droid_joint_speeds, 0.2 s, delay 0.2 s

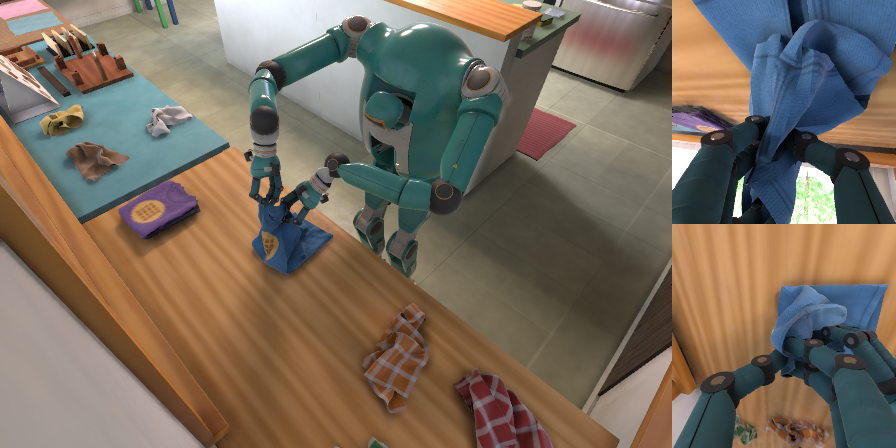R joints 82 32 -57 74 -110 84 50, 588 -40 967, 26 15 -95, -96 -7 -27, 0, tips 0 -5 142, 12 8 145, -12 7 144. L joints 63 32 -64 100 -154 64 156, 550 -21 883, 65 -31 -69, 33 94 -11, 0, tips 0 5 140, 12 -7 143, -12 -7 144. Torso joints 487. Base. Camera 1003 665 1761, -47 -48 -74, -71 70 0

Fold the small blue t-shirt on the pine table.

[-0.01, 0.00, 0.01, 0.00, 0.00, -0.02, 0.00, 1.00, 0.000, 0.000, 0.000, 0.000, 0.000, 0.000, 0.000, 0.000, 0.000, 0.17, 0.22, -0.08, 0.03, 0.40, -0.09, -0.49, 1.00, 0.000, 0.000, 0.000, 0.000, 0.005, 0.001, 0.000, 0.006, -0.003, 0.000, 0.000, 0.000, 0.00]
